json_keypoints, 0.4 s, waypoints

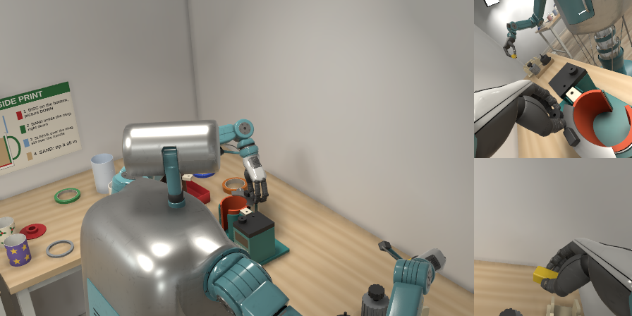R 537 -301 242, 29 59 -76, 95 -26 17, 19, tips 15 29 124, 21 62 125, 4 62 125. L 524 317 160, 0 1 -100, 14 99 1, 19, tips 18 -30 125, 24 -64 125, 5 -65 126. Base. Camera -453 -963 1172, 51 72 -47, 80 -60 -5
{"right": {"points": [502.2, -371.4, 332.6, 518.8, -296.1, 238.6, 555.8, -306.0, 245.2], "thumb": [15.2, 28.7, 124.1], "index": [20.6, 62.5, 125.4], "middle": [4.1, 62.5, 125.3]}, "left": {"points": [523.9, 316.2, 280.3, 526.5, 336.3, 160.4, 521.2, 297.9, 160.1], "thumb": [18.4, -30.4, 124.7], "index": [24.3, -63.7, 125.4], "middle": [5.4, -64.7, 125.5]}, "base": [0.0, 0.0, 0.000]}

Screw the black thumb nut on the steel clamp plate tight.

{"right": {"points": [502.4, -371.6, 332.6, 526.1, -298.1, 240.0, 548.9, -304.2, 244.1], "thumb": [16.5, 44.7, 119.1], "index": [20.0, 53.7, 123.0], "middle": [4.5, 56.2, 123.1]}, "left": {"points": [524.8, 315.2, 281.4, 530.0, 336.4, 161.5, 519.8, 294.7, 161.4], "thumb": [18.3, -28.0, 125.0], "index": [24.2, -65.9, 125.4], "middle": [5.4, -67.1, 125.6]}}
